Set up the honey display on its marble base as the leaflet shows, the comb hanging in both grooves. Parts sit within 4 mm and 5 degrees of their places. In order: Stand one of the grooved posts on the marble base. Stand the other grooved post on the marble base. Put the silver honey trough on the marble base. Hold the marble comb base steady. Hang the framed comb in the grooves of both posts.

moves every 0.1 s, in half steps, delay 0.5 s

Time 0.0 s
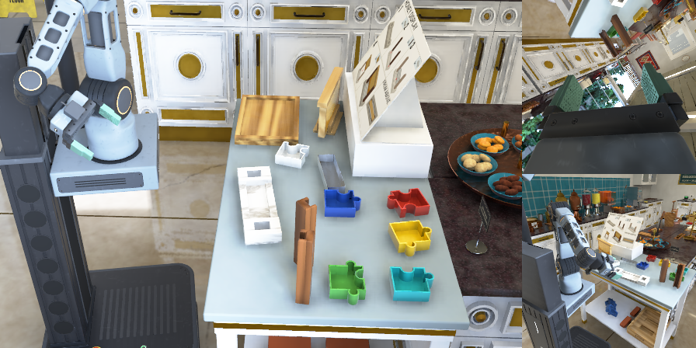C535 R415692557580555477550459577094e399628640

hold
B501500495
B504500482
B508500465
B511499450
R500500500 B513499440
R498500499 B515499434
B516499434
B514499439
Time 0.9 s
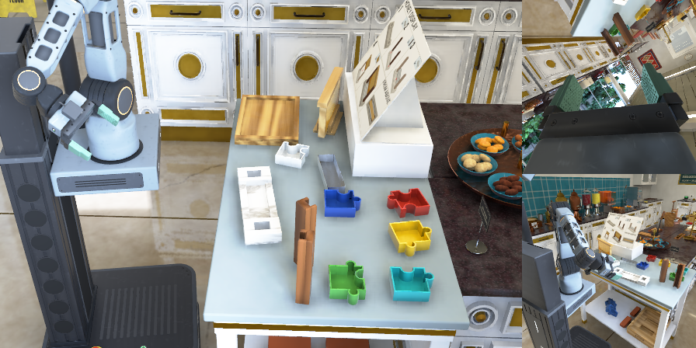C535 R413692556580555475552459575094e400628640

B512499447
B509500460
B506500476
R500500500
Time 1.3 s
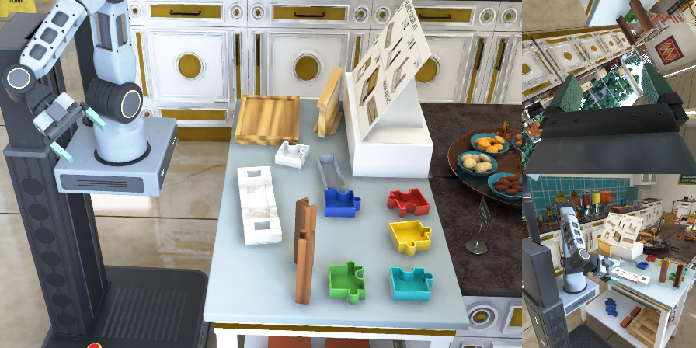C535 R405692552573555460565459564094e407628637

hold
hold
hold
hold
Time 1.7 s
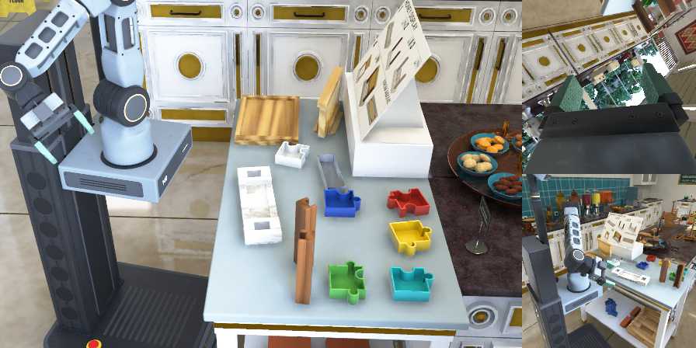C535 R397692550567555450574459554094e413628633

hold
R503502499499496502500
R508506496500492506500
R514512490500484513500
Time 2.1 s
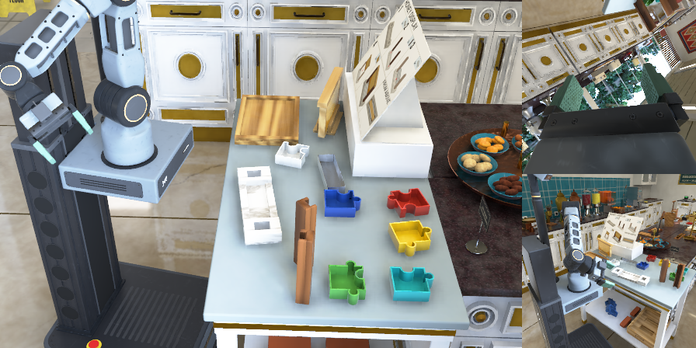C535 R397692550566555449574459553094e414628633

R521516488499476518497
R526518483497470522500
R531520482496464526495
R533522481496462528500
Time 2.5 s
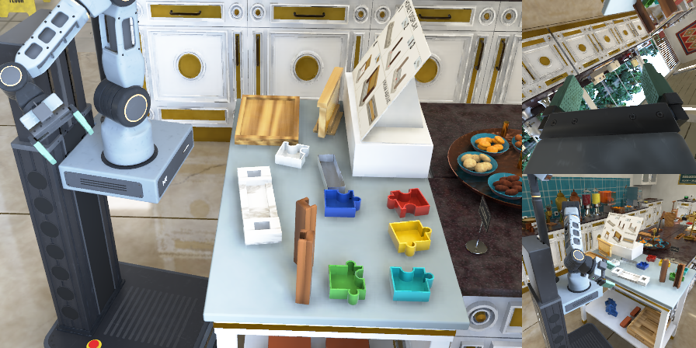C535 R398692549567556451574460555094e413628633

R532522478494462527495
R532520478492462525500
R534520479492460525500
R534518477490460524500
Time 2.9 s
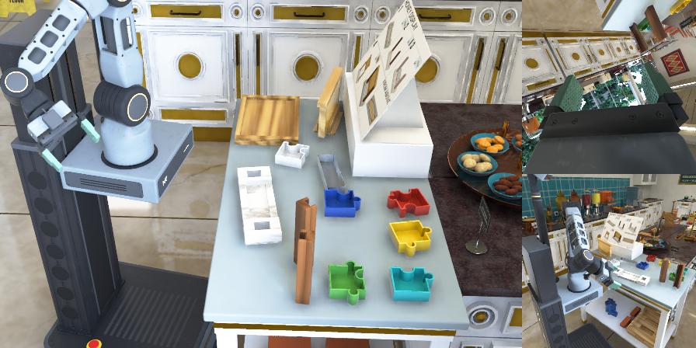C535 R403696546566565463567471569094e411628630

R536516478489460524497
R538516478489460524500
R541516477487460523500
R541516475487460523500
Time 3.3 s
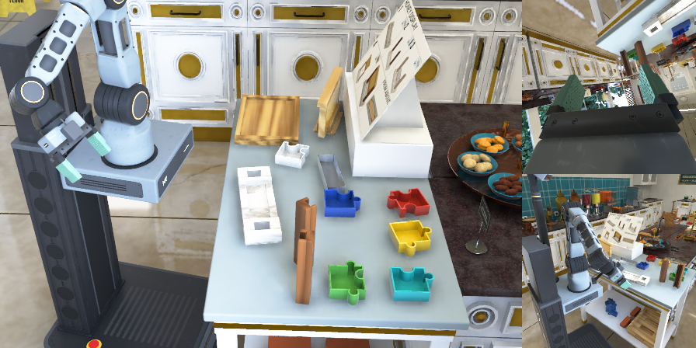C535 R410701542560577479547488587087e408628625

R545514476487458523497
R548512475485456521500
R549512475483458520500
R553510477483458520500
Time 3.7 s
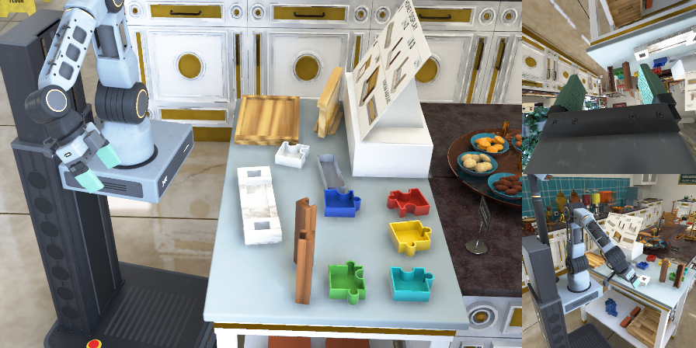C535 R418705537550586489519502598084e407628619

R557510478484456518497
R560508477482456517500
R563508478482456517500
R567506481482456517500
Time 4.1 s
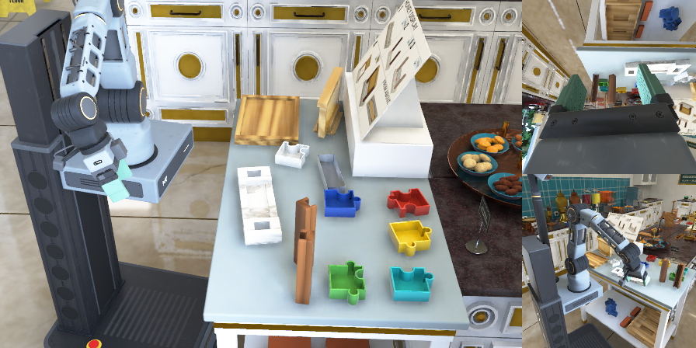C535 R429708531537593494484513598081e409629613

R568504483481456515497
R574504485481454515500
R579504489481454515500
R582502492479454514500
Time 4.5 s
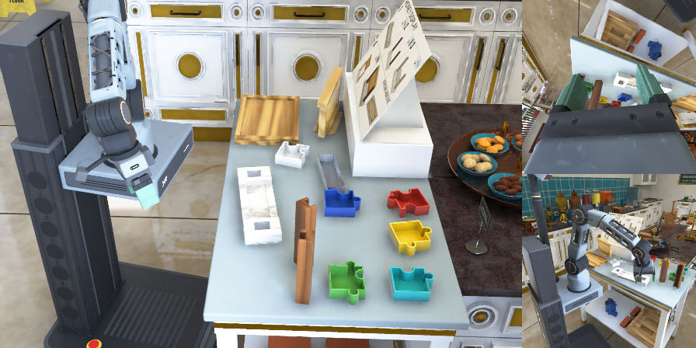C535 R444710526524597491446521582078e414631607

R585500495479454512497
R589500498479454512500
R591500503479452512500
R593500510477452512500
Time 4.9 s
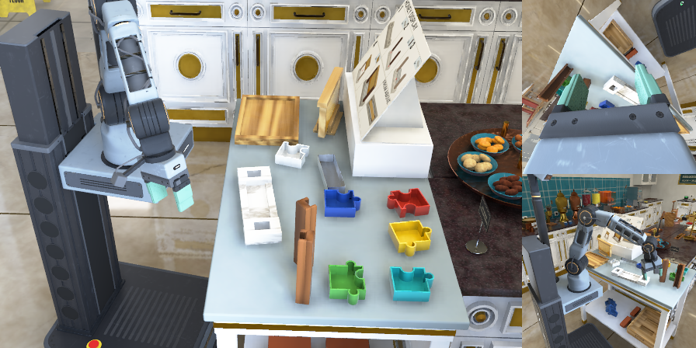C535 R458711523517597485422523559075e418632604

R598498514478454510496
R600498521478454510500
R601496525478452510500
R599496531479454508500
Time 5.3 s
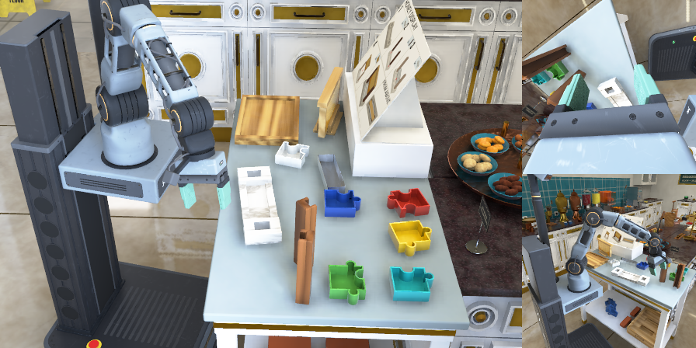C535 R477711522514596475405520524072e425634601

R596496534479456506500
R580496533482464505500
R562496530486472504497
R544498522491480503500
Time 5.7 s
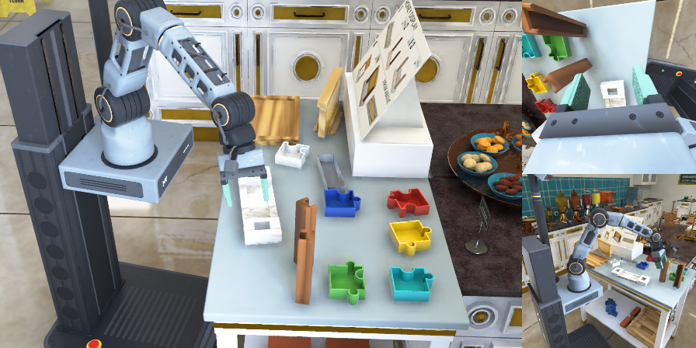C535 R498711526517592465402512485068e433637601

R526498512494488500500
R511498505
R501500503500498500500
hold
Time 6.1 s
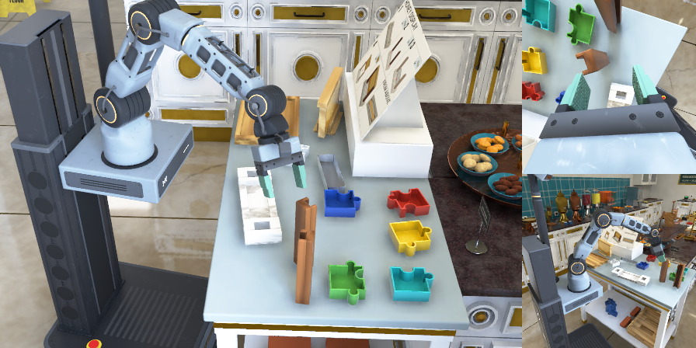C535 R518710534524587458411503455068e441639602

hold
hold
hold
R503504497
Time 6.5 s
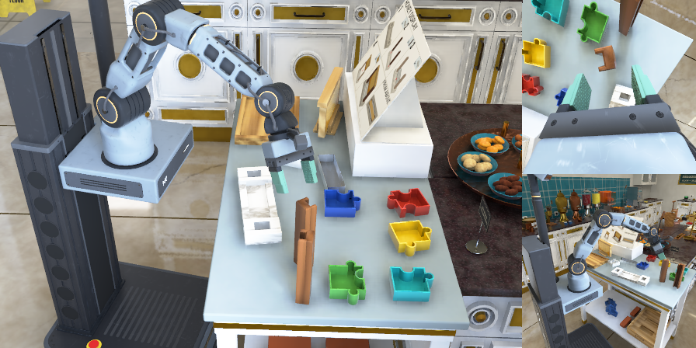C535 R523709536527586456415500448065e443640603

R507512492500500500496
R510522486
R514528483501500498492
R514532481
R514534481500498500488
R514532483
